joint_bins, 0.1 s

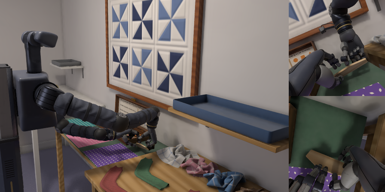R joints 64 26 -67 57 71 -92 52, 581 -187 43, -64 30 -71, 64 -30 -70, 26, tips 16 19 107, 17 75 108, 6 45 62, -11 43 56, -22 42 51. L joints 27 -2 -65 82 -50 -55 92, 567 -145 60, 64 -30 -71, -76 -6 -65, 26, tips 15 -26 124, 23 -67 125, 7 -67 125, -10 -40 66, -21 -39 60. Torso joints 630. Base. Camera -215 -1473 705, 52 82 -23, 85 -53 1

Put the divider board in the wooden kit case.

128 128 128 128 128 128 128 28 128 128 128 128 128 128 128 128 128 128 128 128 128 128 128 131 127 125 124 129 128 132 69 128 128 128 128 128 128 128 128 128 128 128 128 128 128 128 127 128 128 128
